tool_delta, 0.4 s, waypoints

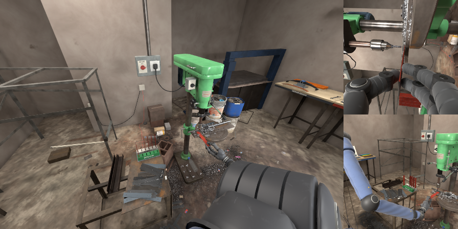R 339 889 879, -58 -9 81, -6 100 7, 0, tips 0 -12 177, 15 11 178, -15 11 178. Base. Head -45 32. Camera 1084, 0 53 85, 100 0 0

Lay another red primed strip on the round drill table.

R500500501500500500514t500494500i500506500m500508500 B500500500 E501500
